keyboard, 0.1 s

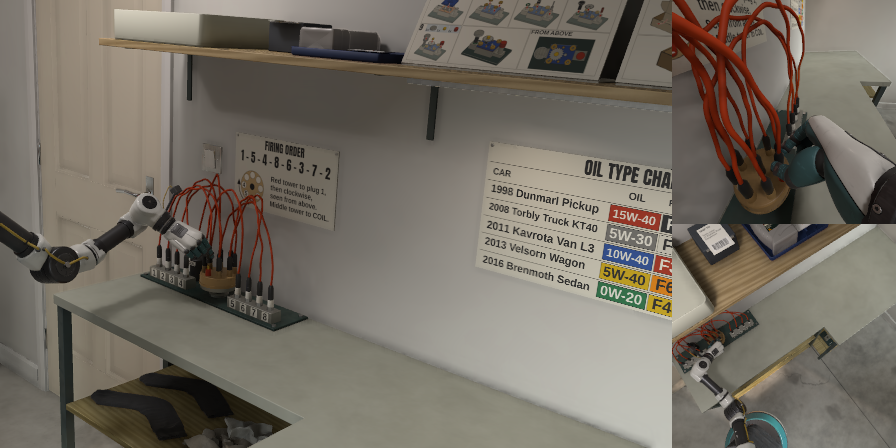R -335 651 2087, 47 75 46, 73 -4 -68, 3, tips 19 34 124, 16 59 126, 7 45 62, -10 44 55, -22 42 50. Base. Camera 1595, 2 25 97, 100 -6 0

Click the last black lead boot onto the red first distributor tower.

> a1 f3 w1 k2 l1 x3
